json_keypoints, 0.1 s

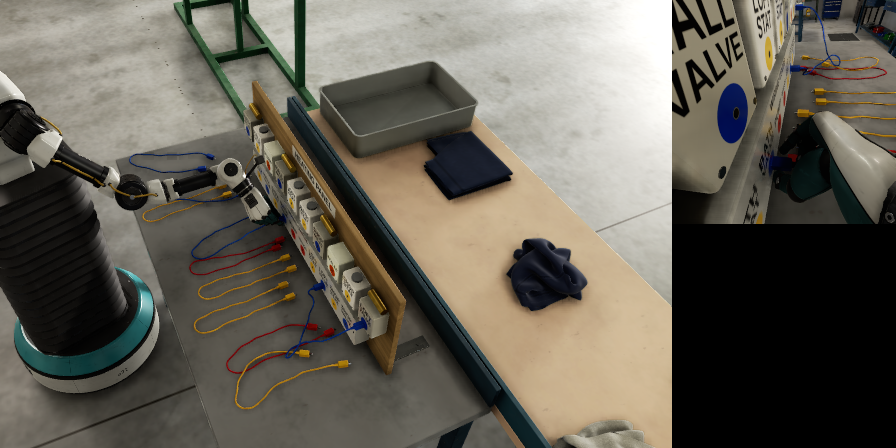R 550 -649 69, 56 -28 -78, -45 -89 0, 11, tips 11 30 123, 15 68 125, 7 44 65, -10 42 58, -22 41 52. Base. Camera -289 -1763 1506, 48 49 -72, 74 -67 4
{"arm": {"points": [482.5, -615.3, 162.5, 557.1, -635.0, 69.2, 543.0, -663.2, 69.3], "thumb": [10.6, 29.5, 123.1], "index": [15.1, 68.1, 125.3], "middle": [6.6, 43.9, 65.1], "ring": [-10.2, 41.5, 57.8], "little": [-21.6, 40.9, 52.4]}, "base": [0.0, 0.0, 0.000]}

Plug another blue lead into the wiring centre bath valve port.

{"arm": {"points": [467.7, -616.0, 167.0, 543.9, -629.7, 73.5, 529.6, -662.4, 73.5], "thumb": [14.5, 24.3, 124.7], "index": [15.0, 68.3, 125.7], "middle": [6.6, 43.3, 72.6], "ring": [-10.3, 40.2, 63.5], "little": [-21.3, 39.6, 56.3]}, "base": [-0.1, 0.0, 0.000]}
